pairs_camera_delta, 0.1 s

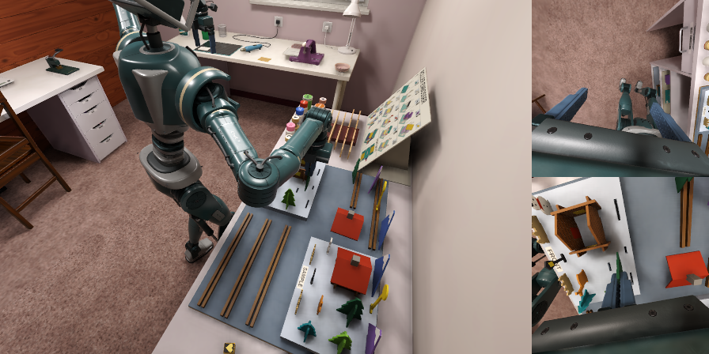R 149 -18 880, 0 70 71, 93 26 -26, 3. L -265 -571 1131, 0 71 71, 69 52 -51, 110. Base. Camera 1601, 0 -71 -71

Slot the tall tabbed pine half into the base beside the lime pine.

R: position x=-29 y=-1 z=+5 rotation rx=+0.1 ry=-0.3 rz=+0.3 grip=-3 | L: position x=+0 y=+0 z=+0
